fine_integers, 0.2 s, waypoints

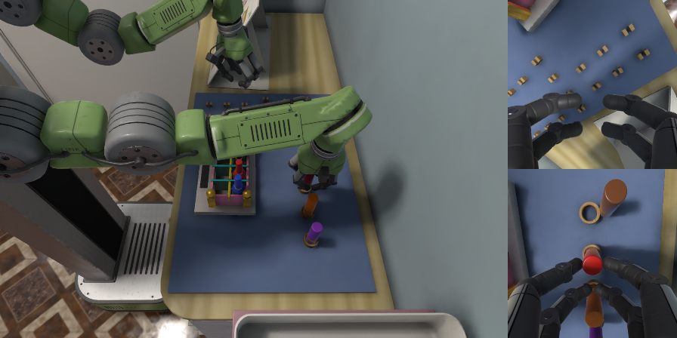R 630 -86 965, 0 14 -99, 100 -3 0, 22, tips 18 -18 146, 18 20 147, -18 10 147, -18 -8 147. L 463 215 999, 14 0 -99, -76 64 -11, 21, tips 18 18 130, 18 -19 131, -18 -19 131, -18 19 131. Base. Camera 480 -461 1570, 2 55 -83, 100 -1 2
62979,-8581,96543,-21789,-21205,-1518,2190,1823,-1838,14647,1842,1952,14661,-1842,984,14659,-1842,-816,14679,46273,21541,99873,-12697,27307,-927,2135,1826,1812,13017,1842,-1923,13104,-1842,-1854,13064,-1842,1855,13097,0,0,0

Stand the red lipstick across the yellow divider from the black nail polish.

63010,-8597,96577,-21788,-21205,-1520,533,1823,-1236,14446,1842,1052,14360,-1842,-17,14298,-1842,167,14314,46288,21501,99887,-12746,27406,-833,2140,1824,1818,13016,1842,-1971,13065,-1842,-1843,13071,-1842,1882,13114,-61,-12,0
